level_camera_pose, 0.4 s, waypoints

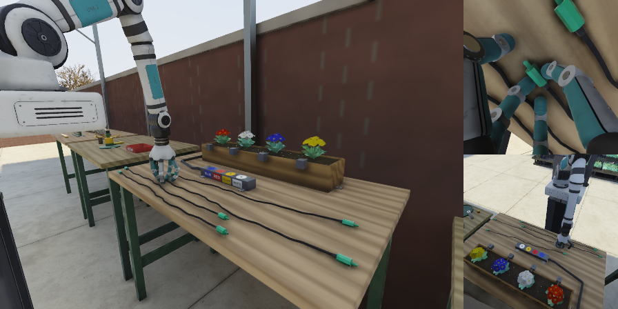R -303 301 896, -4 100 5, 70 7 -71, 72, tips 0 -57 147, 13 -4 150, 22 30 147, -22 30 147, -15 -4 149. Base. Camera 1119, -1 22 97, 100 3 0
R424575474496600505570507429072t500500500i500500500m500500500r500500500l500500500 B500500500

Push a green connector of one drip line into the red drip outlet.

R424575473486598513569519430057t500508500i495501497m495493500r505494500l505501497
